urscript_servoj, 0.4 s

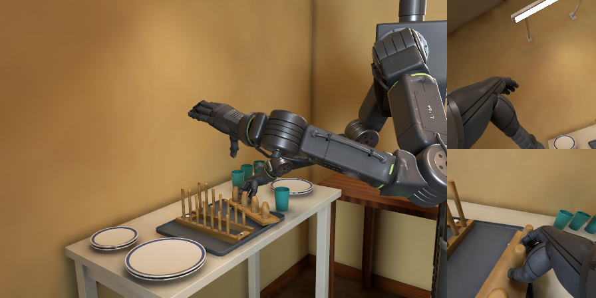R joints 18 12 -35 69 -14 -44 92, 576 -118 854, 28 37 -88, 80 -60 0, 44, tips 13 11 105, 18 68 106, 3 67 105, -10 68 102, -23 69 92. L joints -24 38 49 109 116 -49 -42, 421 451 1219, 67 -46 -58, -65 1 -76, 81, tips 13 20 98, 18 -99 98, 4 -100 100, -11 -100 96, -24 -97 79. Torso joints 909. Base. Camera 49 1237 1386, 40 -89 -23, -91 -40 -3
servoj([0.3153, 0.2057, -0.6138, 1.2109, -0.2408, -0.7593, 1.5978]) # right
rq_move(117) # right
set_thumb([0.013, 0.011, 0.105]) # right
set_index([0.018, 0.068, 0.106]) # right
set_middle([0.003, 0.067, 0.105]) # right
set_ring([-0.010, 0.068, 0.102]) # right
set_little([-0.023, 0.069, 0.092]) # right
servoj([-0.4167, 0.6643, 0.8487, 1.9014, 2.0208, -0.8595, -0.7401]) # left
rq_move(0) # left
set_thumb([0.013, 0.020, 0.098]) # left
set_index([0.018, -0.099, 0.098]) # left
set_middle([0.004, -0.100, 0.100]) # left
set_ring([-0.011, -0.100, 0.096]) # left
set_little([-0.024, -0.097, 0.079]) # left
set_torso([0.909])
set_base([0.000, 0.000, 0.0000])

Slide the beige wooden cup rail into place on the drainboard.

servoj([0.3175, 0.1995, -0.6132, 1.1876, -0.2504, -0.7426, 1.6053]) # right
rq_move(136) # right
set_thumb([0.013, 0.015, 0.105]) # right
set_index([0.018, 0.064, 0.106]) # right
set_middle([0.003, 0.063, 0.105]) # right
set_ring([-0.010, 0.064, 0.102]) # right
set_little([-0.023, 0.066, 0.092]) # right
set_index([0.018, -0.100, 0.098]) # left
set_ring([-0.011, -0.101, 0.096]) # left
set_little([-0.023, -0.098, 0.078]) # left
set_base([0.000, 0.000, -0.0001])
